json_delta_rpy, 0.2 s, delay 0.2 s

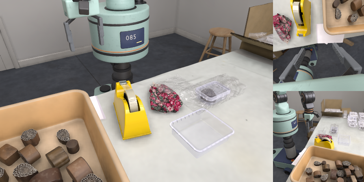R 484 -340 252, 0 0 -100, 0 -100 0, 80. Camera 1057 -501 473, -71 41 -57, 51 86 -1

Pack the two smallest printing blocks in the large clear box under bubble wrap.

{"arm": {"position": {"x": 0.2, "y": 0.0, "z": -17.5}}}
